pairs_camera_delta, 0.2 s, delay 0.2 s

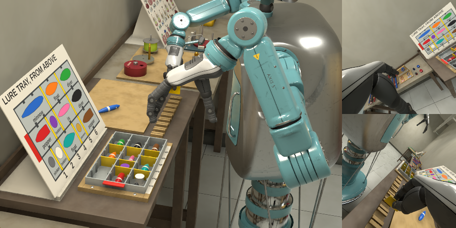R 8 -99 1991, -7 92 38, -22 36 -91, 0, tips 15 40 124, 22 52 125, 4 53 125. L 24 3 1130, -5 89 45, 100 5 2, 96, tips 15 12 123, 21 -106 124, 4 -106 125. Base. Camera 900, 5 -89 -45

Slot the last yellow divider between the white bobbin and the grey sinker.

R: position x=-19 y=+44 z=-91 rotation rx=-0.3 ry=-0.1 rz=+0.1 thumb thumb_x=+1 thumb_y=+11 thumb_z=-4 index index_x=-1 index_y=-7 index_z=-3 middle middle_x=+0 middle_y=-4 middle_z=-2 | L: position x=+0 y=+0 z=+0 | base forward=+0 left=+0 turn_left=+0.0
